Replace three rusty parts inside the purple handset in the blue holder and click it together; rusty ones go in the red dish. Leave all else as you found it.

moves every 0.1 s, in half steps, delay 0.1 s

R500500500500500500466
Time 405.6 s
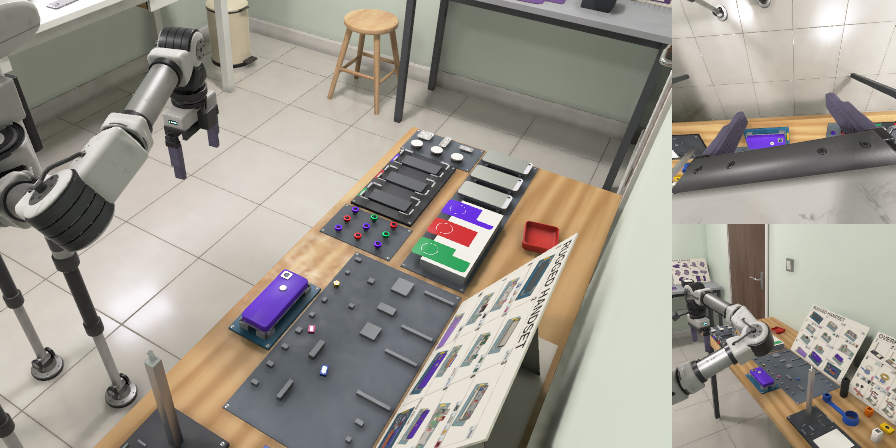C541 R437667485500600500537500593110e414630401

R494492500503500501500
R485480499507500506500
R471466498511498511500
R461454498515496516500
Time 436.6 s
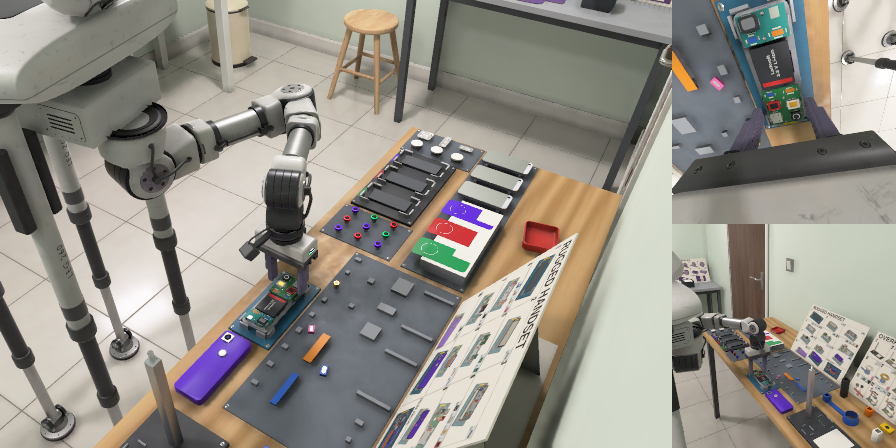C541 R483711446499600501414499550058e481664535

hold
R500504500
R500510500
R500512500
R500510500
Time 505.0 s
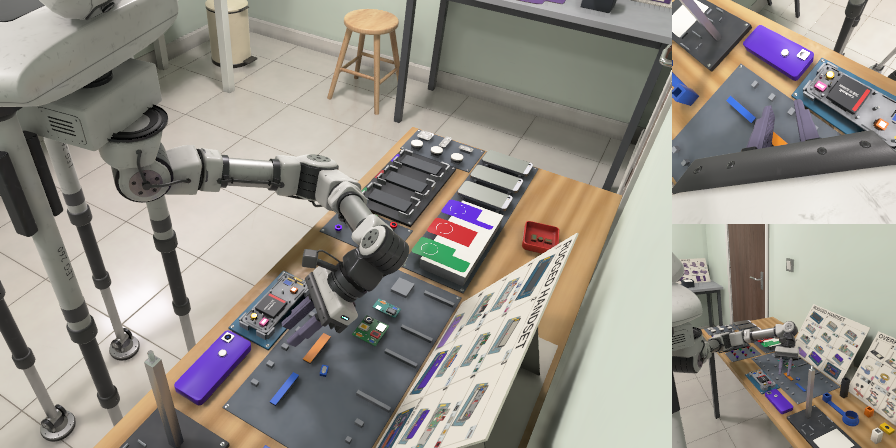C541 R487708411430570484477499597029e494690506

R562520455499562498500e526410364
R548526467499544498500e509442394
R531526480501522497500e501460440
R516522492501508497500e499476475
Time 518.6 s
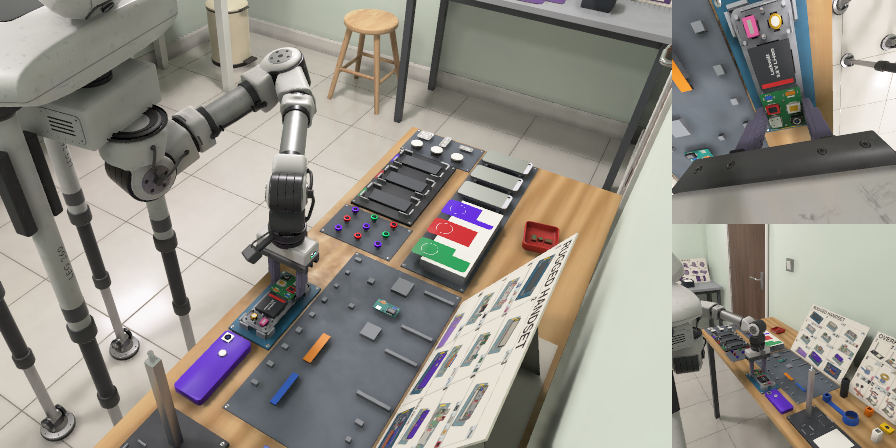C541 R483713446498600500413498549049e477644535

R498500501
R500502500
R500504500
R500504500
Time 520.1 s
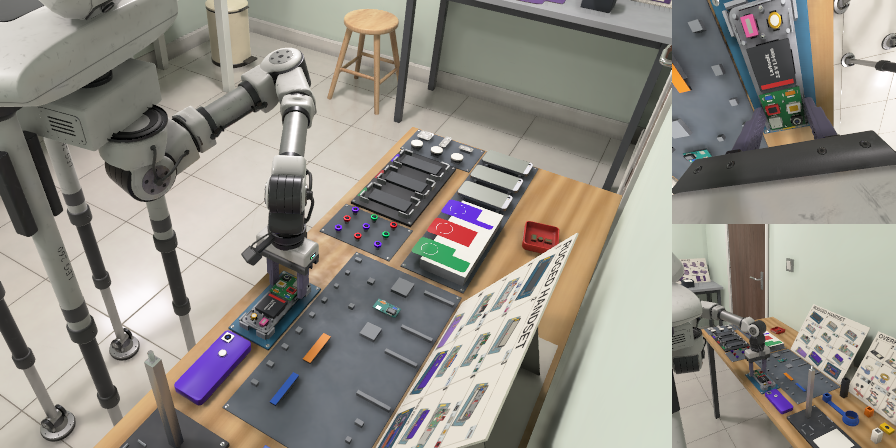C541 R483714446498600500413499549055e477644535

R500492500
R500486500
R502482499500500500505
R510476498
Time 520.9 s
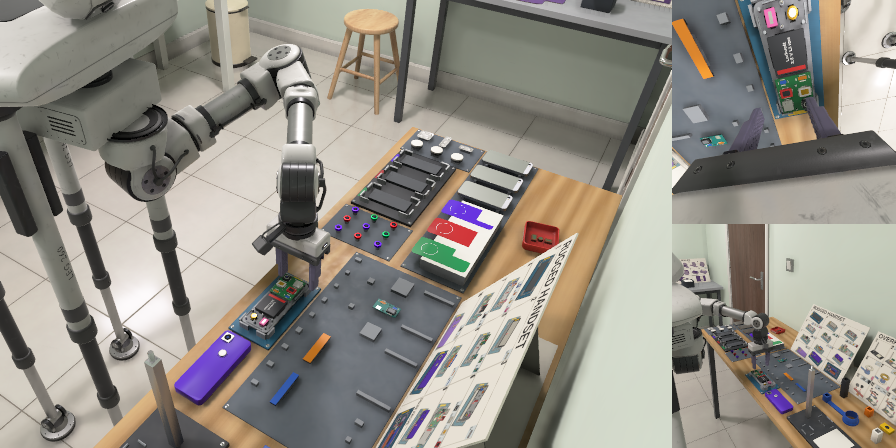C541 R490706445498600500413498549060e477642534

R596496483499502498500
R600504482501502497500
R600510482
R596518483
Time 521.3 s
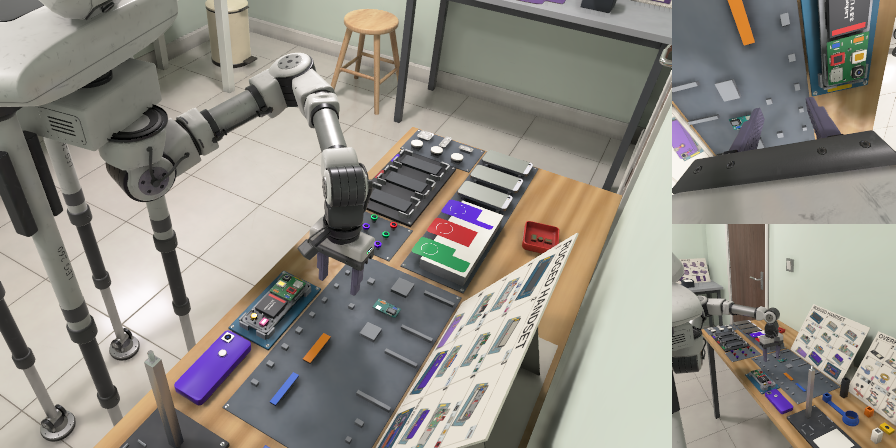C541 R511706441498600500414498550060e482644528

R590524483
R574530487
R556532490499502498500
R536528493
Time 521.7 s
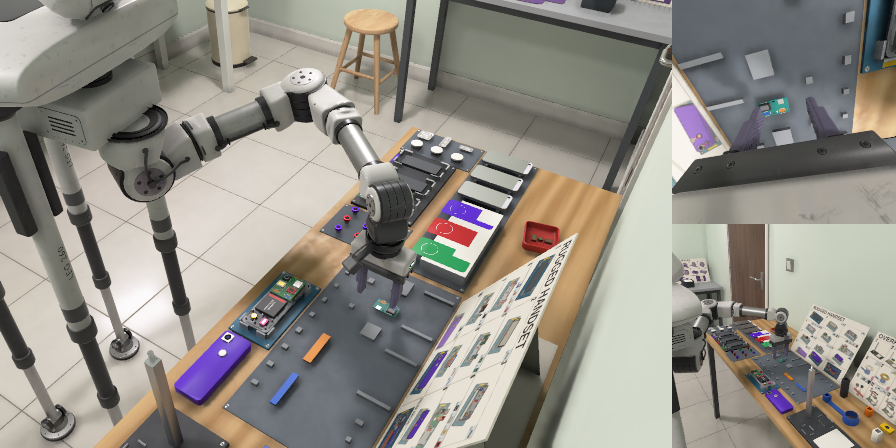C541 R528711438498600501414498550060e489648520

R518524497
R506514498
hold
R500500500
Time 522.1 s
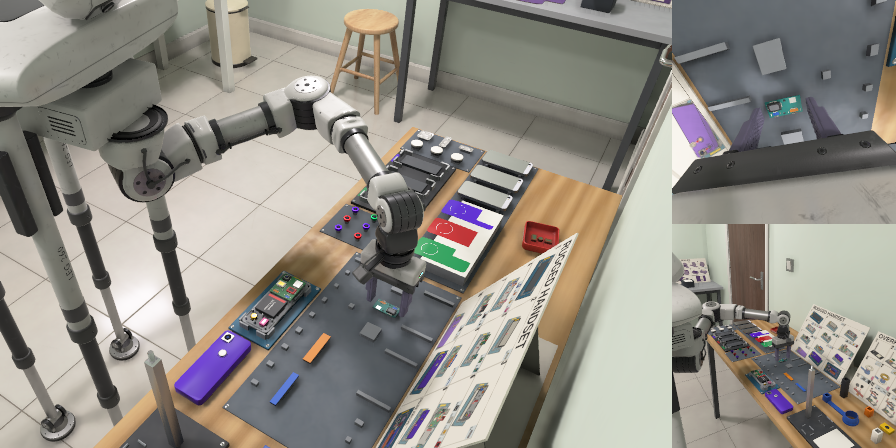C541 R531715437498600500414499551060e490651517

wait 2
R500504500
R500510500
R500512500
R500508500
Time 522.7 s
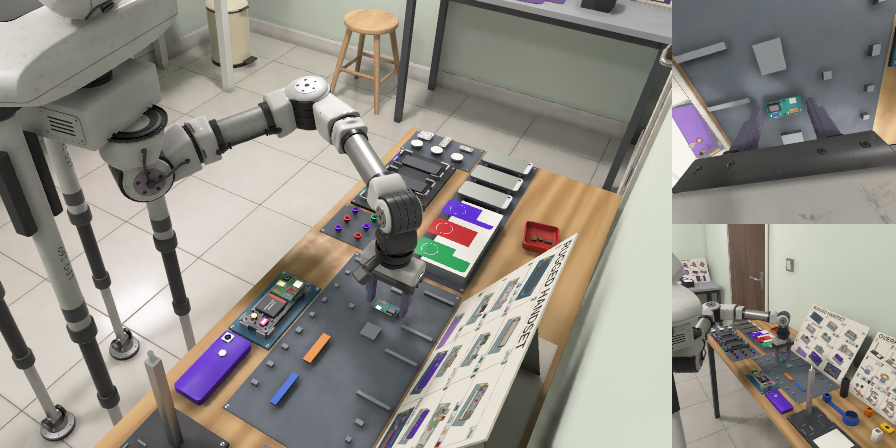C541 R531716438499600500414499551060e490651517

R500506500
hold
R500502500
R500500500500500500460
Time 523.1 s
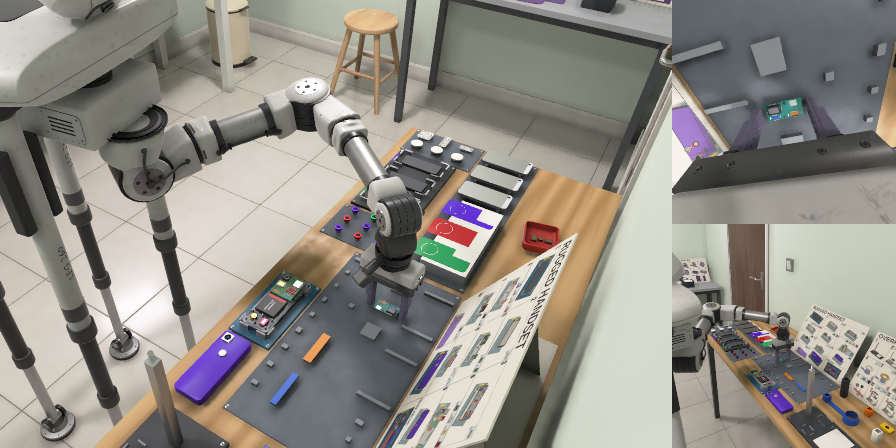C541 R531718438499600500414499551060e491652517

R500500500500500500460
R500500500500500500460
R500500500500500500460
R500500500500500500490
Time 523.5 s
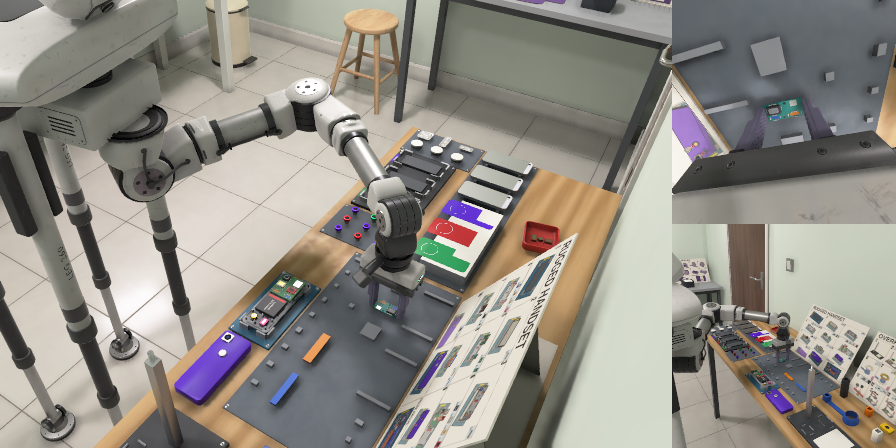C541 R531718438499600500414499551049e491652517

R500500500500500500490
R500500500500500500490
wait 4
R500492500
R497482499
R482478498
R464478494
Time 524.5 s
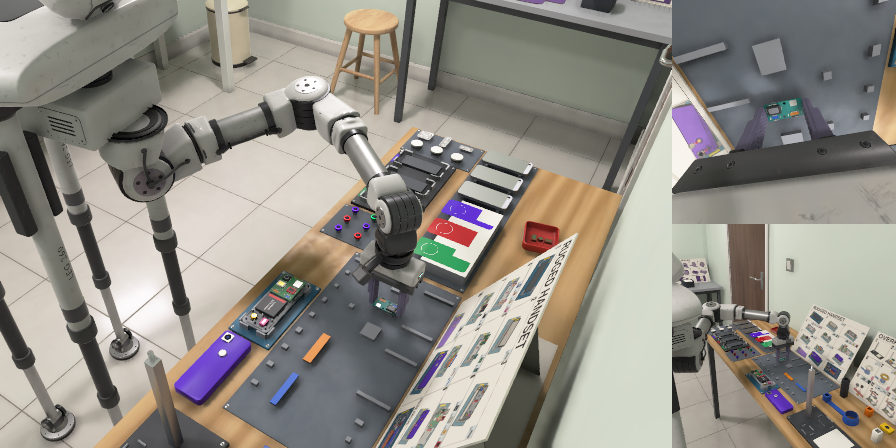C541 R531715437499600500414499551049e490651517

R436478488
R413480484
R397486481
R392488479501498502500
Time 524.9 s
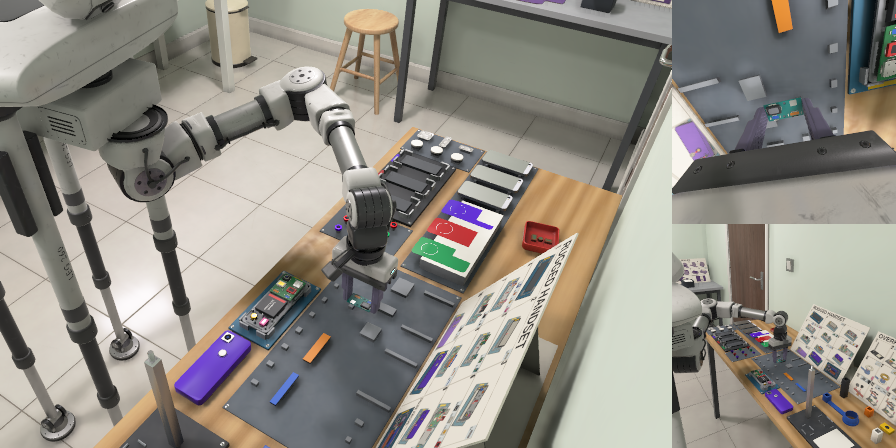C541 R516711435499600500414499551049e488647520

R389490477
R387494478
R388498480
R392502480
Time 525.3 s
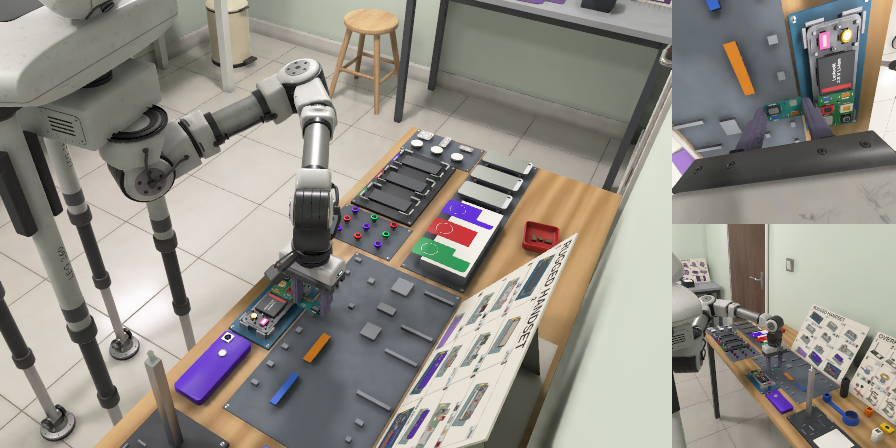C541 R490709429500600501413499550049e487642519

R406504482
R422506486
R447510490
R467512493
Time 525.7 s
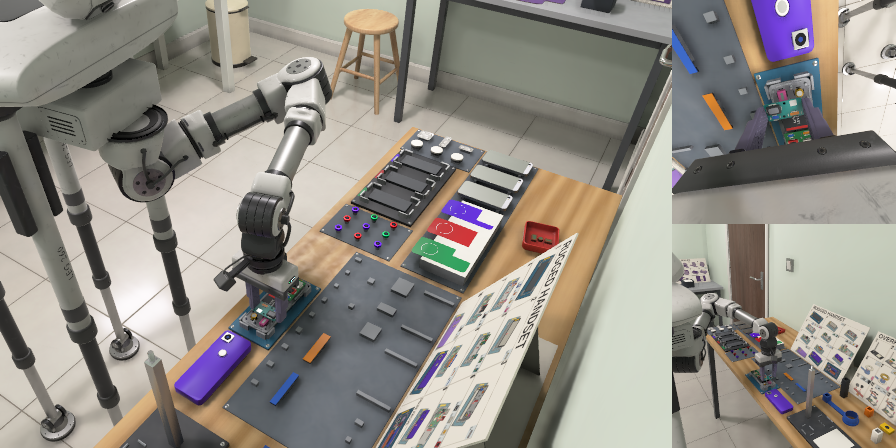C541 R474710426500600501413499550049e488640515

R484508497
hold
R500500500
hold
R500500500502500499500
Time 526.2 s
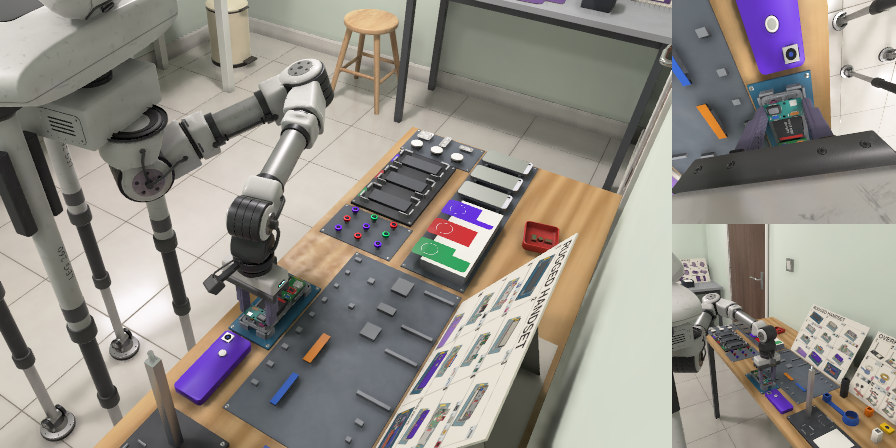C541 R471711426499600501413499550049e489640513

hold
R500502500
R501504497
R501504497
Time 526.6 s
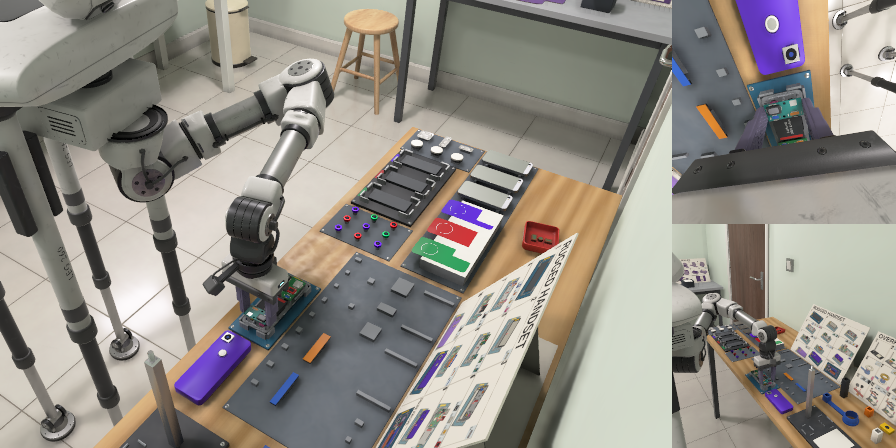C541 R471712426499600502413499550049e489640512

R502506499
R500506500
hold
R499502498
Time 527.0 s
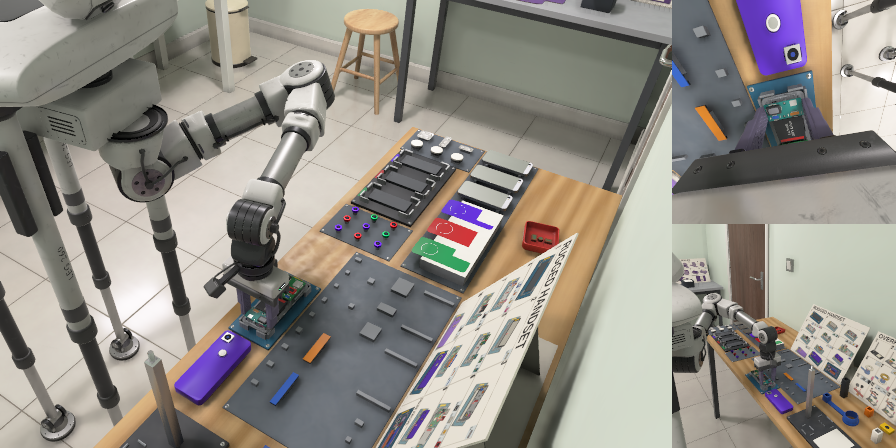C541 R471713425499600502413499550049e490640512

hold
R502502499
R501502502
hold
R498502501
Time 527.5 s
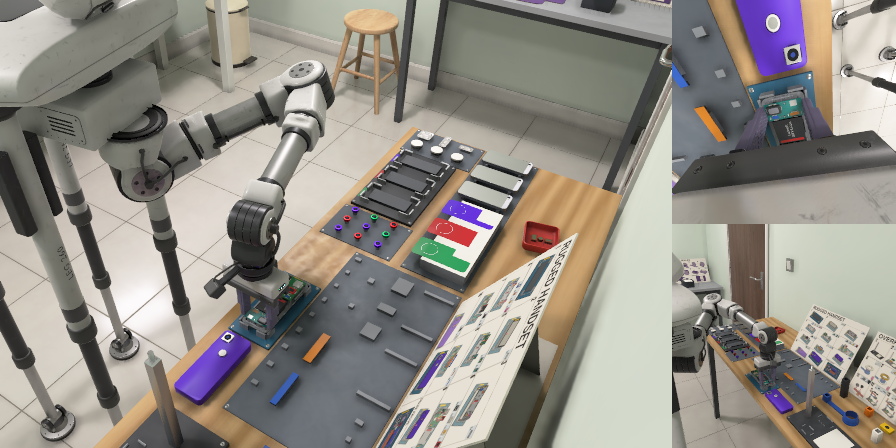C541 R471713426499600501413499550049e490640512

hold
R500504500
R500504500
hold
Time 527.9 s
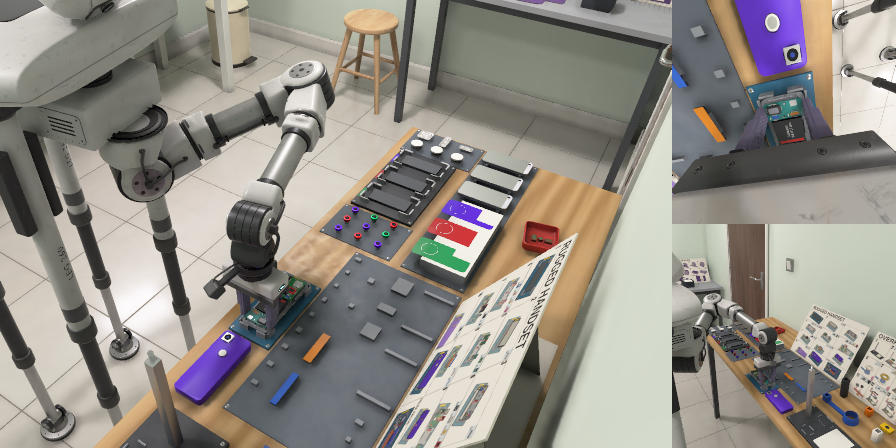C541 R471713426500600501413499550049e490640512

hold
R500502500500500500510
R500502500500500500506
hold
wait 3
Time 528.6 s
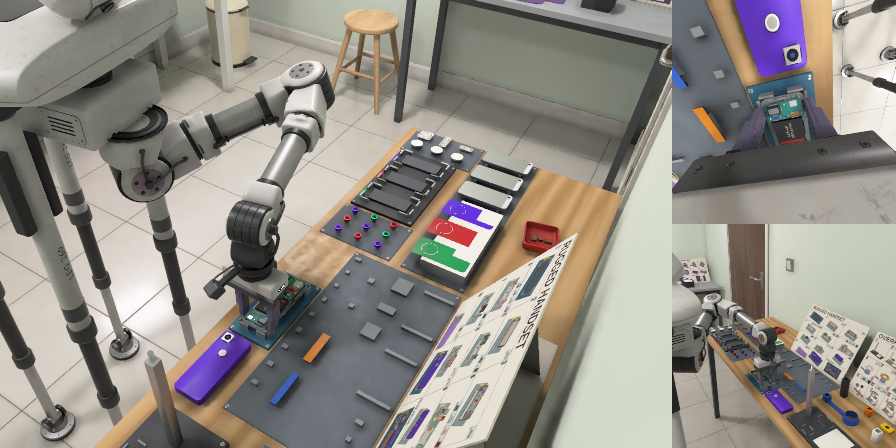C541 R471714426500600501413499550055e490640512

R500498500
R500494500
R500490500
R500486500
R504484492
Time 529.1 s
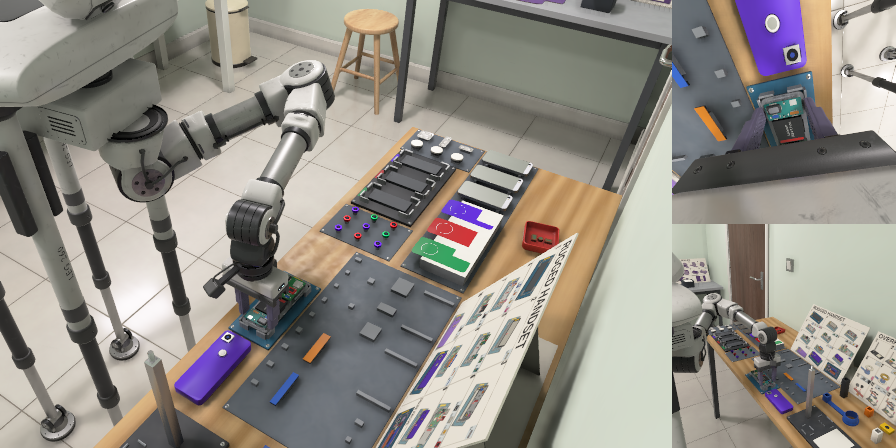C541 R471713426500600501413499550055e490640512

R509484479
R516488462500500500467
R523492442
R530496427
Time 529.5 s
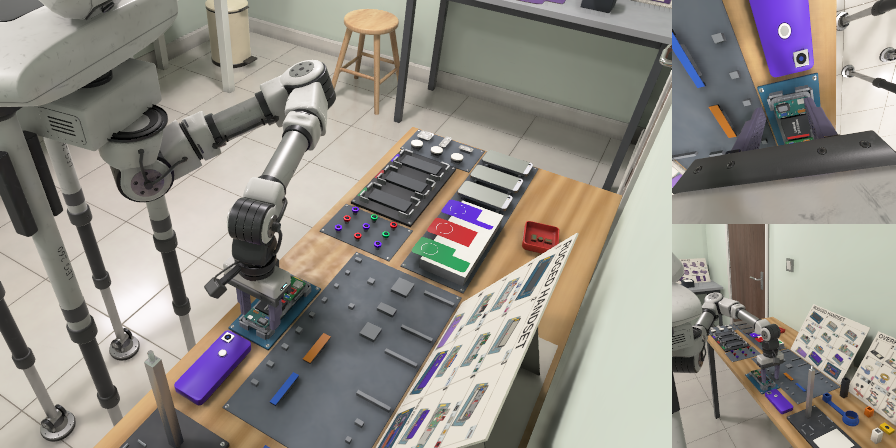C541 R473709421500600501413499550055e491639508

R533500417
R534504415
R533508417
R530512427
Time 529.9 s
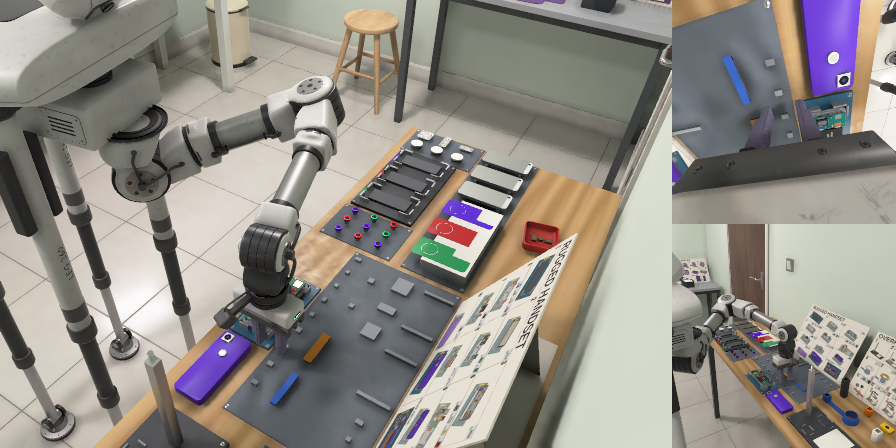C541 R480709405499600502413498550025e495640492

R524516440
R518520457
R510520475
R505514490
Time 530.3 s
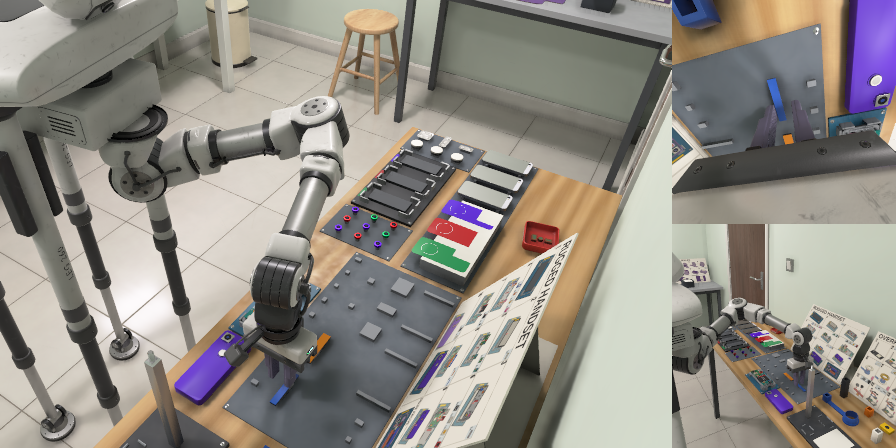C541 R485713392499600502413498550022e497643480

R501506497
R500502500
hold
hold
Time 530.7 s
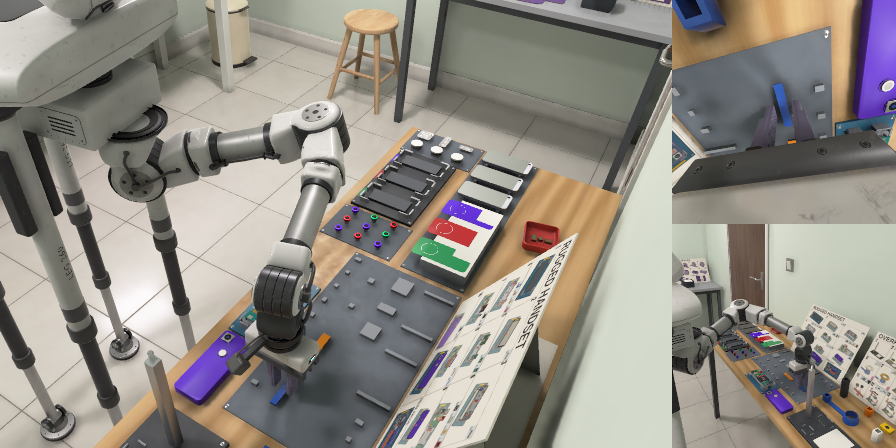C541 R486715390500600501413499550022e497644478

R500504500
R502508499
R500510500
R500508500
R500506500
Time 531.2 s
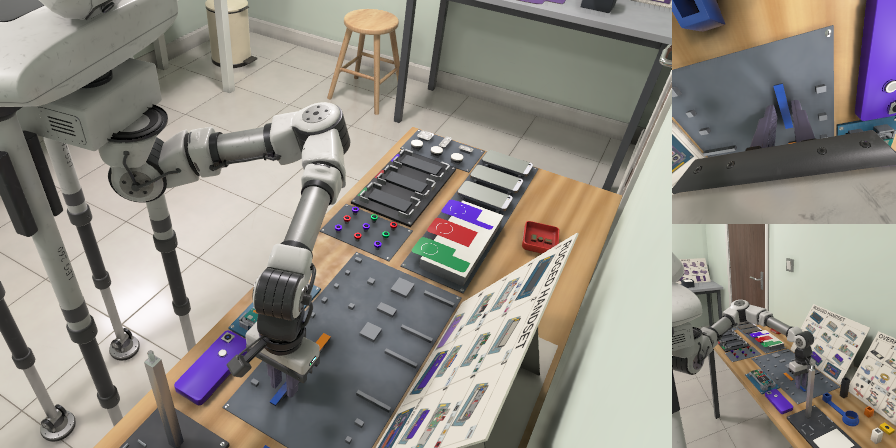C541 R486716390500600501413499550022e498645478

hold
hold
R500500500500500500478
hold
hold
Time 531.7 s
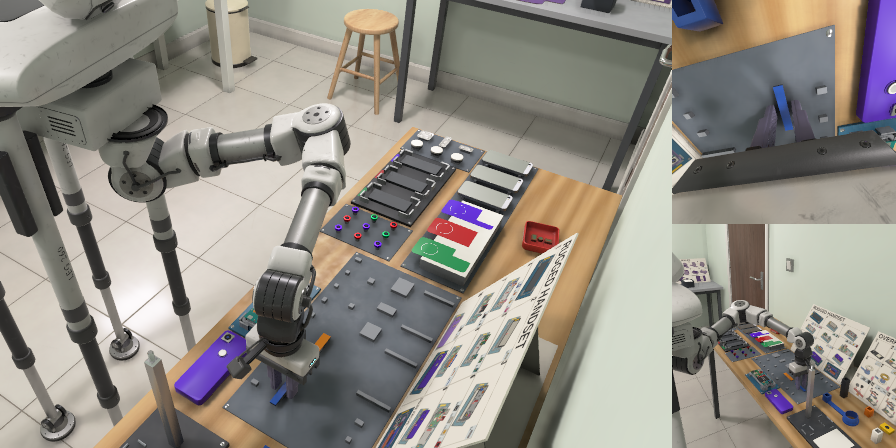C541 R486717390500600501413499550022e498645478

hold
hold
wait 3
R500492500
R501482502
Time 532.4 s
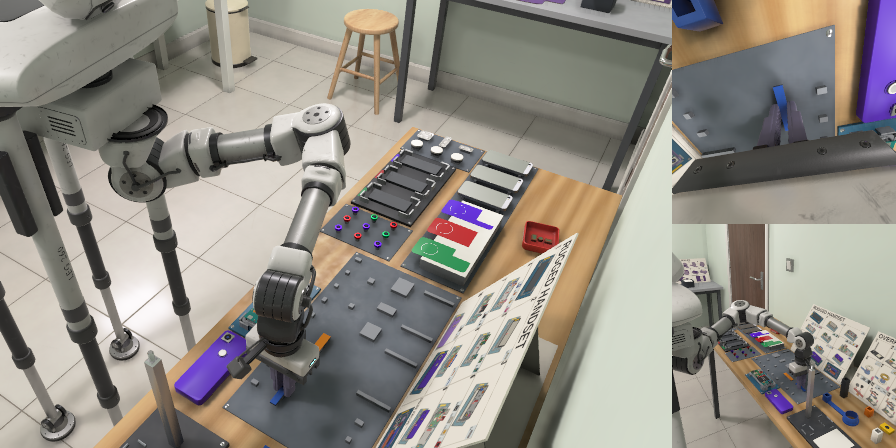C541 R486717390500600501413499550011e498645478

R499476513
R496476529
R492478554
R488480575
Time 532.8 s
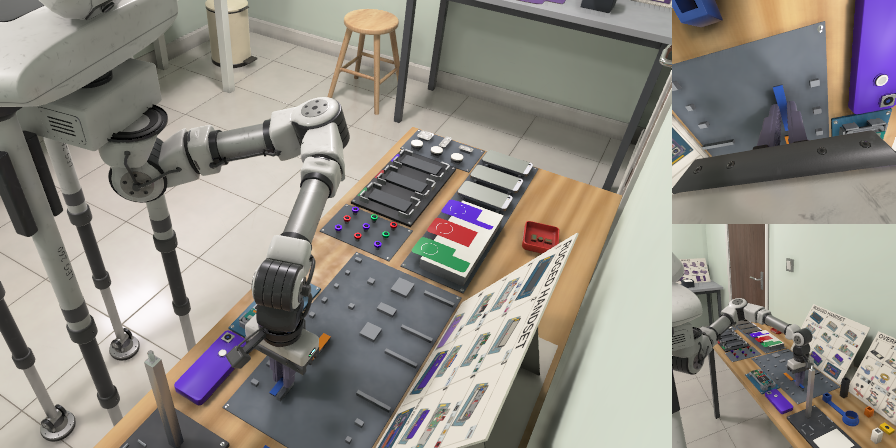C541 R485712395500600501413499550011e497642485

R485482591
R485486597
R486492599
R486498595
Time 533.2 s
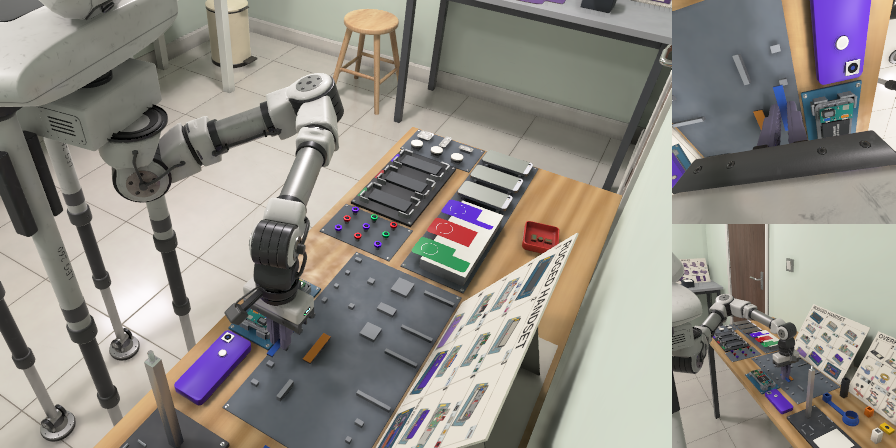C541 R483709411500600501413500550011e493639500

R488502581
R490506566
R493512545
R495512526
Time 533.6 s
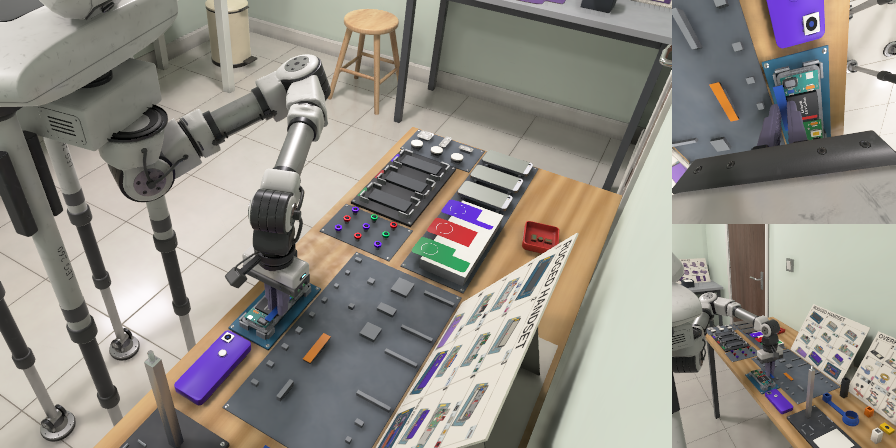C541 R480709429500600501413499550011e487639518

R498508511
hold
hold
hold
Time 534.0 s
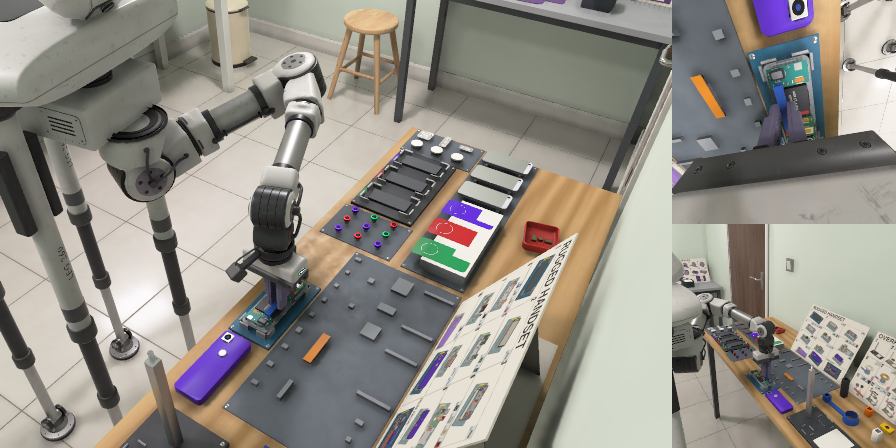C541 R479710432499600501413499550011e485640521

R499502498
R499504498
R499506498
R500506500
R498506501
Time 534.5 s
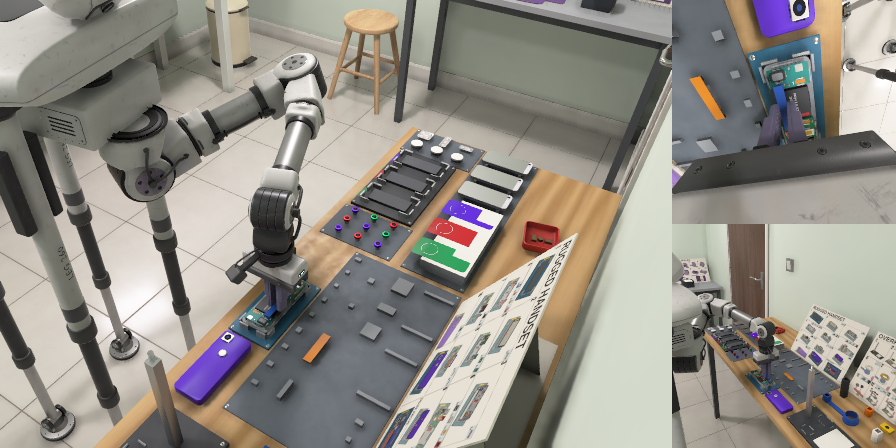C541 R479711432499600501413499550011e486640521

R498506501
R500508500
R500510500
R500514500
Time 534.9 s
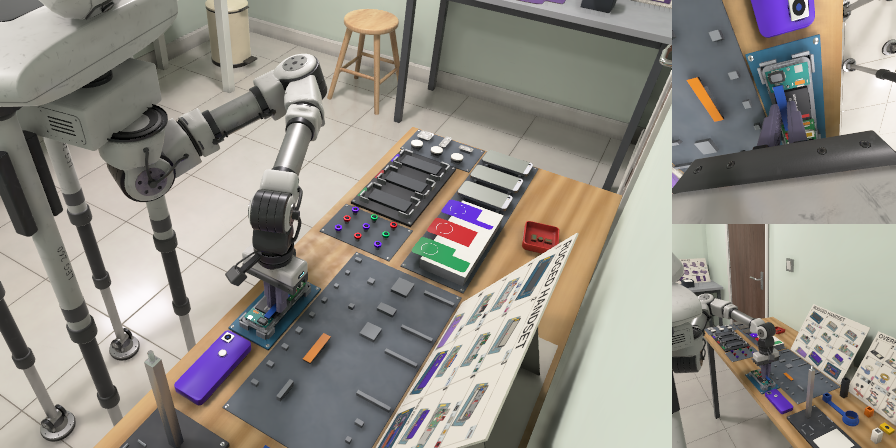C541 R479712432499600501413499550011e486641521

R500518500
R500518500
R500516500
R500510500
R500504500
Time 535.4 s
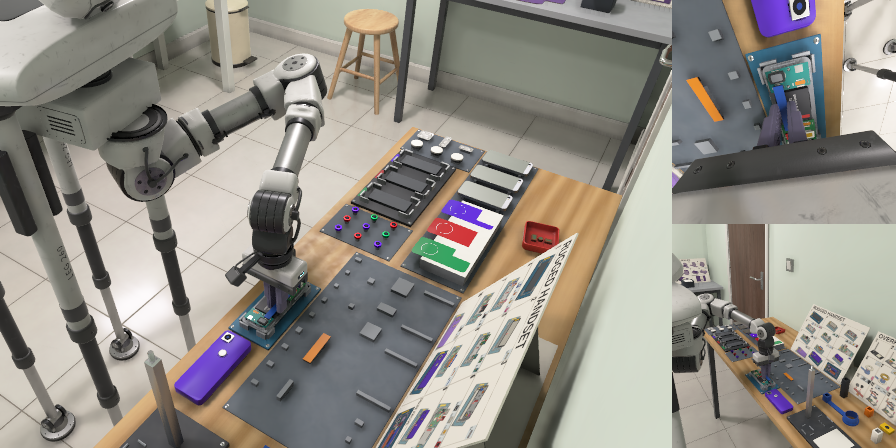C541 R479712432500600501413499550011e486641521

R500498500
R500496500
R500494500
hold
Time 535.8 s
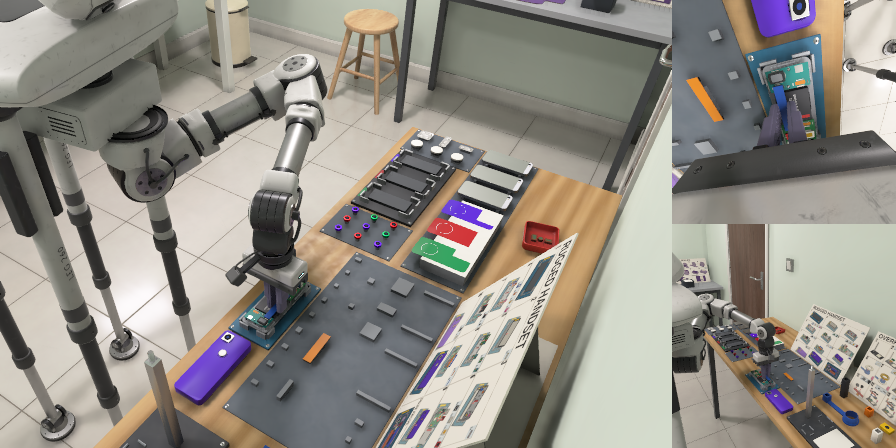C541 R479712432500600501413499550011e486641521

hold
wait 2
R500498500
R500494500
R500494500
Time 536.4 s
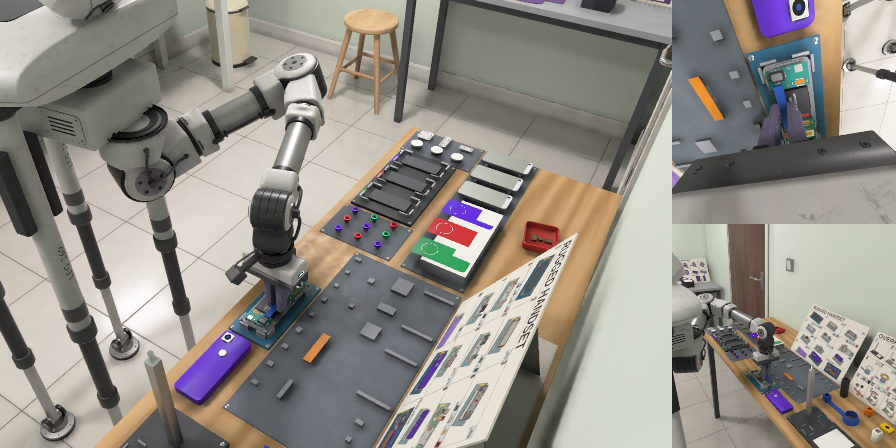C541 R479712432499600501413499550011e486641521

R500494500
hold
hold
hold
